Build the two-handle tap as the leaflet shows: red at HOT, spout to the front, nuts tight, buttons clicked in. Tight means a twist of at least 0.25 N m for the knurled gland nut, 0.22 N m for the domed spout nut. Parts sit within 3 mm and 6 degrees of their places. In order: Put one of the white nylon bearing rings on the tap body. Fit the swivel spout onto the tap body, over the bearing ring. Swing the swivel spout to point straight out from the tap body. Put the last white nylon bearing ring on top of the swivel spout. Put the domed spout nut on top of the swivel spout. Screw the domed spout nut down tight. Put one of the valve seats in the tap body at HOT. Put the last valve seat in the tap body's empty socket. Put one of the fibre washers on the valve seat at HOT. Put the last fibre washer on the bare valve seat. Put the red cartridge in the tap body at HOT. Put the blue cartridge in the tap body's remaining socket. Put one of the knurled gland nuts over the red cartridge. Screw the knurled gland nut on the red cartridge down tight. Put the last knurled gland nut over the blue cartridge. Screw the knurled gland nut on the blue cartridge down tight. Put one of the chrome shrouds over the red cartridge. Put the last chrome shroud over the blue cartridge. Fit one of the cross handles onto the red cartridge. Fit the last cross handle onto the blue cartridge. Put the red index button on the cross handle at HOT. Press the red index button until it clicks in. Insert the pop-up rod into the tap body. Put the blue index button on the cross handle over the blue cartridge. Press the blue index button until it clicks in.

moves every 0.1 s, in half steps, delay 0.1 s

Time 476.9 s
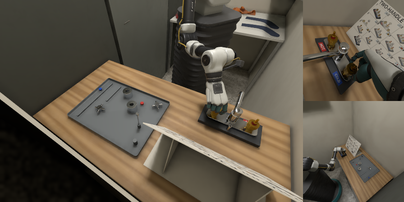C550 R569625347512599500503500400018t502523625i526568625m506544569r490540563l478540557e549596448

Rt513512498i493488497
Rt511513497
Rt505499499i497501500
Rt503496499i499504500
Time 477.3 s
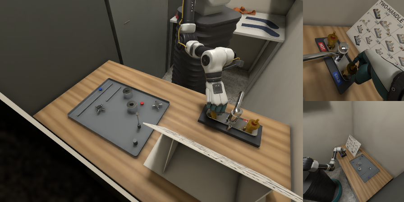C550 R569625347512599500503500400022t512520625i516570625m506544570r490540563l478540557e549596448

Rt501496500i500504500
Rt495497500i505502500
Rt487501500i512499500
Rt482506500i517494500
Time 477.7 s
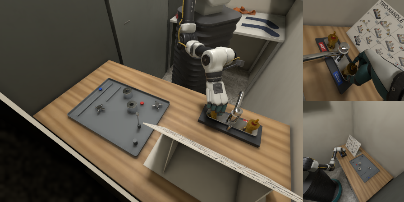C550 R570624347512599500503500400029t513516624i516574625m506544570r490540563l478540557e549596448

Rt484509500i515492500
Rt493510500i507491499
Rt503512500i498489498
Rt509514500i493487498
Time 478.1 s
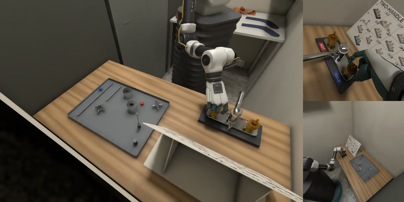C550 R570624347512599500503500400017t494523624i535567625m506544570r490540563l478540557e549596448

Rt512509500i493489498
Rt511507500
Rt512507500i493491497
Rt512507499i492491496
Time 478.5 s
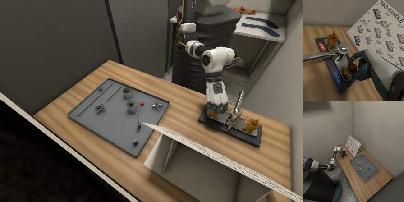C550 R569624347512599500503500400012t498527625i532564626m506544570r490540563l478540557e549596448

Rt513508498i491491496
Rt514509498i491491496
Rt514510498i491490497
Rt513512498i492489497
